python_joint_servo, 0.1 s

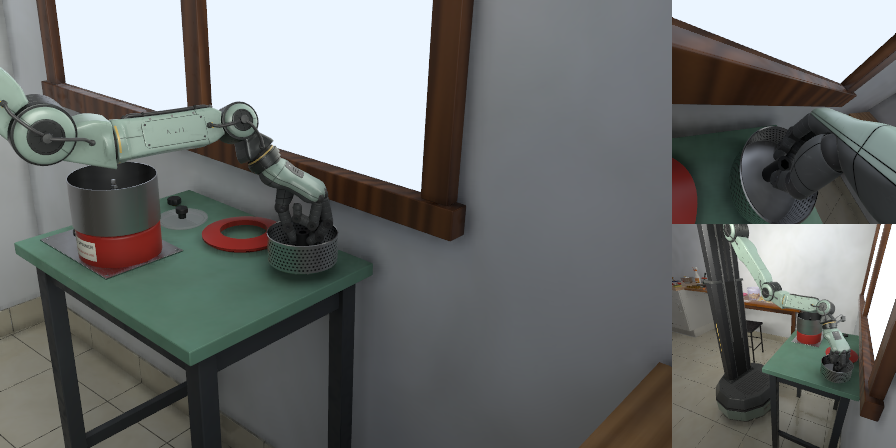R joints 1 35 55 -23 -61 40, 801 -70 72, 0 0 -100, 81 -58 0, 16, tips 20 36 149, 31 70 150, 8 73 150, -13 50 71. Torso joints 698. Base. Camera 123 -1232 665, 50 77 -39, 84 -54 1
arm.servo_j([0.024, 0.619, 0.968, -0.395, -1.062, 0.702])
arm.gripper.move(0.016)
arm.move_thumb(0.020, 0.036, 0.149)
arm.move_index(0.031, 0.070, 0.150)
arm.move_middle(0.008, 0.073, 0.150)
arm.move_ring(-0.013, 0.050, 0.071)
torso.move(0.698)
base.move(0.000, 0.000, 0.000)

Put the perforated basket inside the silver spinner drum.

arm.servo_j([0.007, 0.564, 1.162, -0.365, -1.187, 0.636])
arm.gripper.move(0.001)
arm.move_thumb(0.022, 0.056, 0.143)
arm.move_index(0.029, 0.060, 0.147)
arm.move_middle(0.007, 0.064, 0.146)
arm.move_ring(-0.013, 0.051, 0.068)
